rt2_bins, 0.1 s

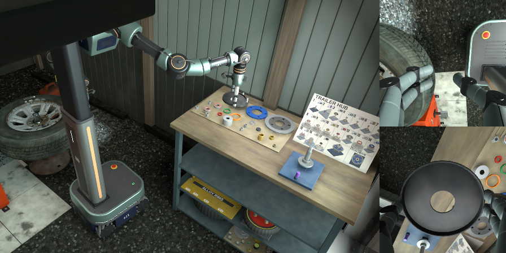R 433 -673 1158, 1 0 -100, 80 60 1, 118, tips 0 -68 146, 12 66 147, -12 67 147. L 103 331 718, -1 12 -99, -8 -99 -12, 30, tips 0 24 145, 12 -23 147, -12 -23 147. Base. Camera -755 -1414 2028, 59 52 -62, 69 -72 6

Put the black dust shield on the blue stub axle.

0 128 128 128 128 128 128 46 128 128 128 128 128 128 128 128 128 128 128 128 128 128 128 195 128 128 128 128 128 128 128 128 128 125 129 128
